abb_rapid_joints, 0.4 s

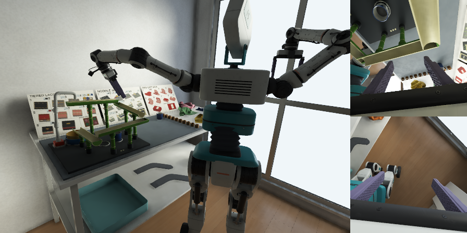R joints 6 133 27 107 -38 102 -149, 300 -323 1225, 0 0 -100, 0 -100 0, 128. L joints 58 140 -80 66 -37 101 68, 28 663 1088, 35 -32 -88, 68 74 0, 82. Torso joints 363. Base. Camera -975 52 1285, 93 24 -28, 25 -97 3
T_ROB_R: MoveAbsJ [6.0,133.0,26.8,106.8,-38.1,101.9,-148.8], vmax, fine, tool0;
T_ROB_R: g_MoveTo 128.0;
T_ROB_L: MoveAbsJ [58.2,140.2,-80.0,66.5,-37.5,100.7,68.2], vmax, fine, tool0;
T_ROB_L: g_MoveTo 82.0;
Set_torso [362.7];
Set_base [0.0,0.0,0.0];

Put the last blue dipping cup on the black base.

T_ROB_R: MoveAbsJ [6.0,132.9,26.7,106.8,-38.1,101.9,-148.9], vmax, fine, tool0;
T_ROB_L: MoveAbsJ [55.3,133.5,-76.1,74.3,-37.7,88.6,81.1], vmax, fine, tool0;
